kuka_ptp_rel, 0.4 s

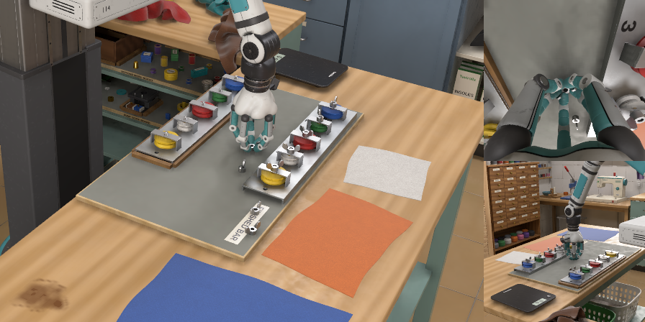R joints -1 48 105 0 27 48, 570 6 26, 0 0 -100, 68 -74 0, 13, tips 0 -11 145, 12 -4 145, 11 12 146, -11 12 146, -12 -4 145. Torso joints 806. Camera 1429 -1388 997, -45 72 -53, 82 57 7

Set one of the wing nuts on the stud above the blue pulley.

PTP_REL {A1 -0.60, A2 -4.98, A3 2.52, A4 -0.26, A5 2.56, A6 -6.95}
GRIP(0.0)
